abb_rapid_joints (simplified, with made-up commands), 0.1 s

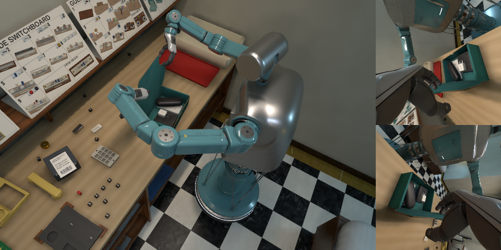R joints 81 23 -35 58 96 -104 -119, 596 -147 1059, 41 43 -80, -77 64 -5, 50, tips 15 14 124, 21 80 125, 4 79 125. L joints 108 39 -98 70 142 -69 -124, 591 146 1058, 48 -38 -79, 67 74 5, 49, tips 15 -15 124, 21 -79 125, 4 -79 125. Torso joints 283. Base. Camera 119 851 2017, 16 -56 -81, -92 -38 8
T_ROB_R: MoveAbsJ [81.1,22.6,-35.2,58.1,96.0,-103.8,-118.8], v10, fine, tool0;
T_ROB_R: g_MoveTo 50.2;
T_ROB_R: Set_thumb [15.2,14.3,124.2];
T_ROB_R: Set_index [21.2,79.6,125.3];
T_ROB_R: Set_middle [4.1,79.5,125.3];
T_ROB_L: MoveAbsJ [108.0,38.7,-98.1,70.0,142.1,-69.1,-123.9], v10, fine, tool0;
T_ROB_L: g_MoveTo 49.3;
T_ROB_L: Set_thumb [14.7,-15.1,124.2];
T_ROB_L: Set_index [21.4,-79.3,125.4];
T_ROB_L: Set_middle [3.9,-79.4,125.1];
Set_torso [282.8];
Set_base [0.0,0.0,0.0];

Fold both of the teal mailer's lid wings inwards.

T_ROB_R: MoveAbsJ [79.7,22.7,-35.3,58.3,95.6,-103.1,-119.8], v60, fine, tool0;
T_ROB_R: Set_thumb [15.5,14.1,123.9];
T_ROB_R: Set_index [21.2,79.9,125.0];
T_ROB_R: Set_middle [4.1,79.4,125.3];
T_ROB_L: MoveAbsJ [106.8,39.0,-97.9,70.4,141.6,-68.3,-124.5], v50, fine, tool0;
T_ROB_L: g_MoveTo 49.2;
T_ROB_L: Set_thumb [14.9,-15.6,124.2];
T_ROB_L: Set_index [21.4,-79.5,125.4];
T_ROB_L: Set_middle [3.9,-79.5,125.1];
Set_base [-0.1,0.2,0.0];
